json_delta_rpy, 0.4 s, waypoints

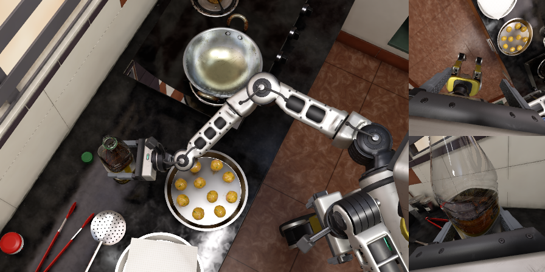R 673 -437 162, 91 -34 -22, -35 -94 -2, 82. L 275 -54 460, 0 0 -100, 0 -100 0, 110. Camera 593 3 1436, -14 -32 -94, -95 30 4

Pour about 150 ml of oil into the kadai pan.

{"right": {"position": {"x": -13.6, "y": -16.0, "z": 30.0}, "rotation": {"roll": 7.5, "pitch": -1.0, "yaw": -11.0}, "grip": 0.65}, "left": {"position": {"x": -1.0, "y": 0.7, "z": 0.3}, "rotation": {"roll": 0.0, "pitch": -0.1, "yaw": 0.0}}}
